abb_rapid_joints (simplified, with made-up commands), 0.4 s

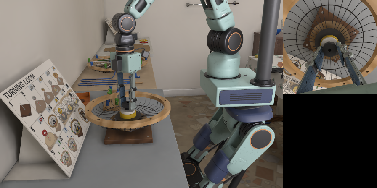R joints -28 21 -4 114 2 44 -23, 428 178 126, 1 0 -100, -71 71 0, 38. Torso joints 334. Base. Camera 384 1102 487, -1 -94 -34, -100 2 -3
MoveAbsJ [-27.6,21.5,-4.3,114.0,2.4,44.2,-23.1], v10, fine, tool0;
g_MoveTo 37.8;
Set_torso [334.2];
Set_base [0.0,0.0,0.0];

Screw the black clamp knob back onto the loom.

MoveAbsJ [-36.4,21.8,-14.6,114.0,7.6,44.9,24.1], v150, fine, tool0;
g_MoveTo 27.5;
Set_base [-0.1,0.0,0.0];
